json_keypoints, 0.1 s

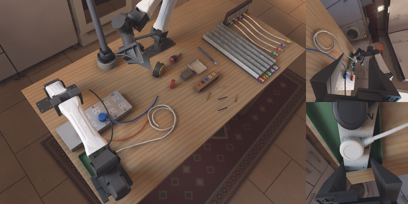R 518 -307 822, 8 -1 -100, 4 100 -1, 68. L 275 41 1030, 91 -33 -26, 4 -54 84, 71. Camera 783 -365 1761, -40 37 -84, 60 80 6
{"right": {"points": [508.4, -305.4, 941.9, 516.5, -350.4, 822.6, 520.3, -262.9, 822.0]}, "left": {"points": [165.9, 80.4, 1061.1, 276.7, 15.9, 1068.4, 272.8, 65.3, 991.7]}}

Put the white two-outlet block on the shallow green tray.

{"right": {"points": [508.3, -305.4, 942.5, 516.6, -350.4, 823.3, 520.4, -262.9, 822.7]}, "left": {"points": [165.9, 80.3, 1061.2, 276.7, 15.8, 1068.6, 272.8, 65.1, 991.8]}}
